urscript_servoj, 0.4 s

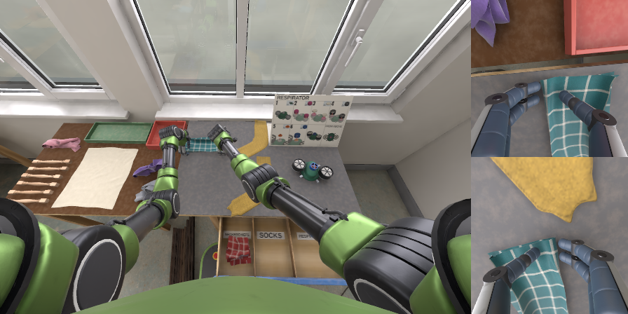R joints -30 42 38 -30 -50 -130, 683 75 778, 0 0 -100, -99 11 0, 28, tips 0 -23 145, 12 22 147, -12 22 147. L joints 9 25 67 16 -55 154, 682 292 777, 0 0 -100, 98 -20 0, 29, tips 0 23 145, 12 -22 147, -12 -23 147. Torso joints 609. Base. Head 0 57. Camera 104 2 1601, 54 0 -84, 0 -100 0
servoj([-0.5206, 0.7385, 0.6589, -0.5224, -0.8743, -2.2753]) # right
rq_move(198) # right
set_thumb([0.000, -0.023, 0.145]) # right
set_index([0.012, 0.022, 0.147]) # right
set_middle([-0.012, 0.022, 0.147]) # right
servoj([0.1578, 0.4375, 1.1712, 0.2812, -0.9583, 2.6935]) # left
rq_move(197) # left
set_thumb([0.000, 0.023, 0.145]) # left
set_index([0.012, -0.022, 0.147]) # left
set_middle([-0.012, -0.023, 0.147]) # left
set_torso([0.609])
set_base([0.000, 0.000, 0.0000])
set_head([0.0017, 0.9991])

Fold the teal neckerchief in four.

servoj([-0.5199, 0.7528, 0.6188, -0.5293, -0.8545, -2.2613]) # right
rq_move(196) # right
set_thumb([0.000, -0.024, 0.146]) # right
set_index([0.012, 0.023, 0.147]) # right
set_middle([-0.012, 0.023, 0.147]) # right
servoj([0.1572, 0.4461, 1.1396, 0.2844, -0.9407, 2.6879]) # left
rq_move(195) # left
set_thumb([0.000, 0.024, 0.145]) # left
set_index([0.012, -0.023, 0.147]) # left
